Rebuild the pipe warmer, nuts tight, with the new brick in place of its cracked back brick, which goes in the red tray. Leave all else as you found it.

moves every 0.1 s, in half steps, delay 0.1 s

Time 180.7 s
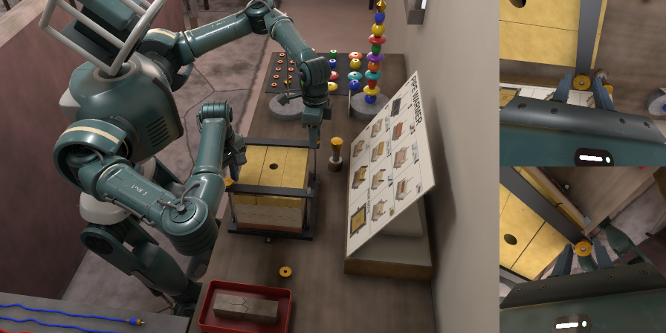C542 R472700453501600500439500421038e463650378 L530700489500600500521500598038e501636558

R500500500500390500500 L500500500500390500500e497482495
R500502500498390500500 L500500500500390500500
R500500500498390500500 L500500500498390500500
R500500500500390500500 L500500500498390500500
R500500500500390500500e500506500 L500500500500390500500
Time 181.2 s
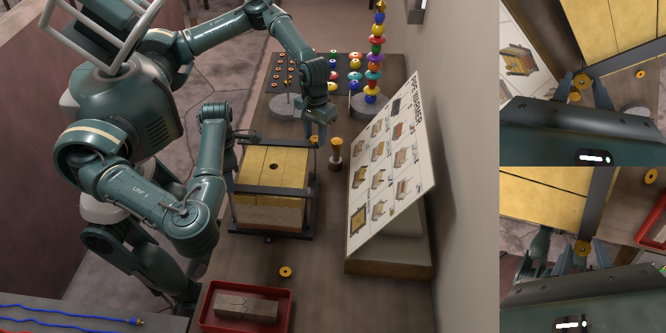C542 R472700453500600500537500407038e463652379 L530700489500600500426500567038e501633557

R500500498500396500500 L500500498500398500500
R500500500500434500500 L500500500500436500500e497486495
L500500500500476500500
hold
R500500500500500500480 L500500500500500500480
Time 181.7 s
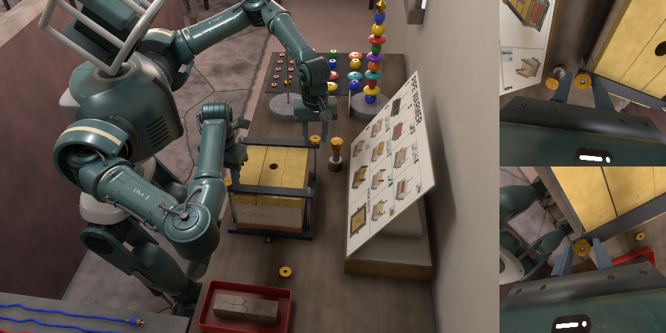C542 R472700453500600500589500454038e463653378 L530700489500600500400500503038e500630556

hold
hold
hold
hold
hold
R502500500500548500500 L498500500500548500500
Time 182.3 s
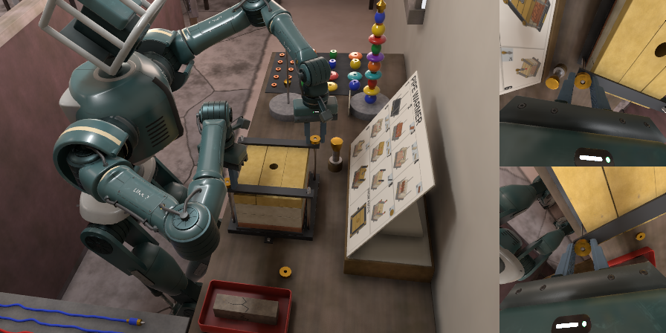C542 R472700453500600500589500454029e463653378 L530700489500600500400500503028e500630556

R502500500500594500500 L498500500500594500500
R502500500500610500500e498486500 L498500500500608500500
R502500500500610500500 L498500500502610500500e503514504
R502500500500612500500 L498500502502612500500
R502500500500612500500 L498500502502612500500
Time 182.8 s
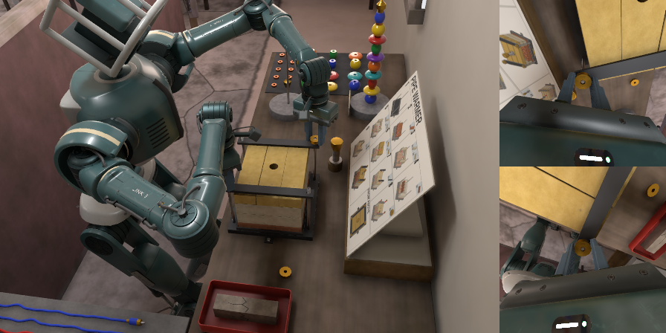C542 R472700453500600500533500406029e463651378 L530700489500600500429500571028e501633557

R502500500500612500500 L498500502502612502500
R502500500500612498500 L498500502502612502500
R502500500500612498500 L498502502502612500500
R502500500500612500500 L498502502502612500500e501506504
R502500500500612500500 L499502504502610500500
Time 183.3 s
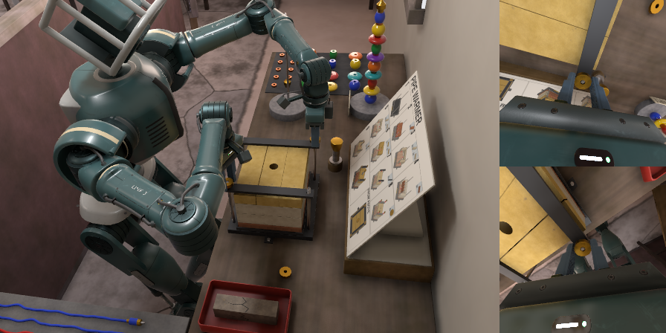C542 R472700453500600500435500424029e463649378 L531700488500600499526501597028e502637558

R502500500500612498500 L499502504502610500500
R502500500500612500500 L499502504502612500500
R502500500500612500500 L499502504504612499500
R502500500500612498500e498484500 L499502504504612499500
R502500500500612500500 L499502504502612500500
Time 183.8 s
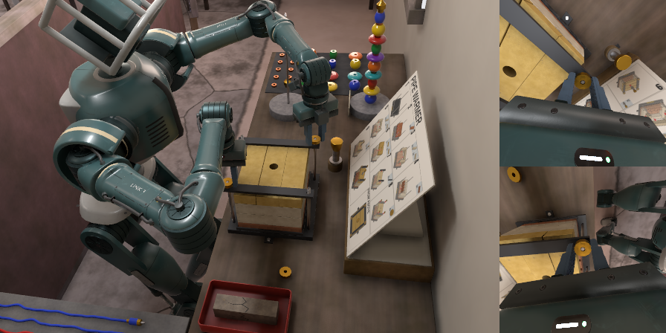C542 R472700453500600500402500518029e462647378 L530700488500600499596500526028e502640558

R502500500500612500500 L499502504502612500500
R502500500500612500500 L499502504502612500500
R502500500500612500500 L499502504502610500500
R502500500500612500500e498482502 L499502504502610500500e498502500
R502500500500612500500 L499502504502612500500
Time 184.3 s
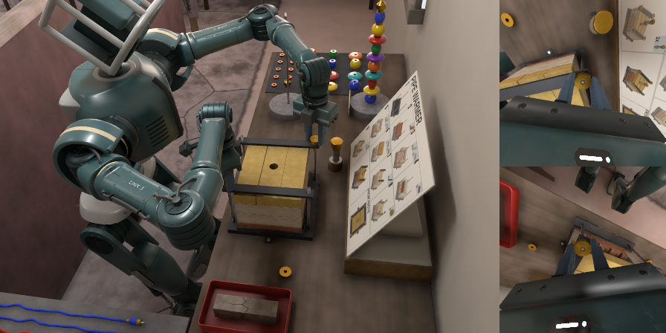C542 R472700453500600500466500594029e462645378 L530700488500600500571500430028e503643559

R502500500500612500500 L499502504502612500500
R502500500500612500500 L499502504502610502500
R502500500500612500500 L499502504502612502500
R502500500500612500500 L499502504502612500500
R502500500500604500510e496480503 L501502504502604500510
